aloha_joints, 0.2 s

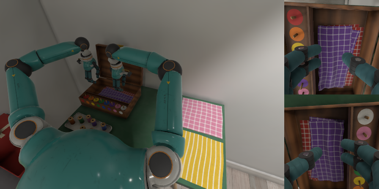R joints 143 32 -87 76 -71 88 82, 527 67 943, 10 -1 -99, -98 15 -10, 27, tips 0 -23 145, 12 22 147, -12 21 147. L joints 134 78 -87 94 -74 91 36, 563 258 946, 8 0 -100, 98 -15 8, 30, tips 0 24 146, 12 -23 146, -12 -24 147. Torso joints 334. Base. Camera -78 -223 1479, 71 19 -68, 24 -97 -3
[2.333, 1.353, -1.515, 1.633, -1.295, 1.588, 0.631, 0.24, 0.000, 0.024, 0.146, 0.012, -0.023, 0.146, -0.012, -0.024, 0.147, 2.488, 0.557, -1.518, 1.329, -1.246, 1.543, 1.434, 0.21, 0.000, -0.023, 0.145, 0.012, 0.022, 0.147, -0.012, 0.021, 0.147, 0.334, 0.000, 0.000, 0.000]

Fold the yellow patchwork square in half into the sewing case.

[2.338, 1.338, -1.508, 1.663, -1.292, 1.587, 0.677, 0.26, 0.000, 0.025, 0.146, 0.012, -0.025, 0.146, -0.012, -0.024, 0.146, 2.486, 0.607, -1.515, 1.403, -1.246, 1.537, 1.456, 0.26, 0.000, -0.026, 0.145, 0.012, 0.025, 0.147, -0.012, 0.024, 0.147, 0.334, 0.000, 0.000, 0.000]
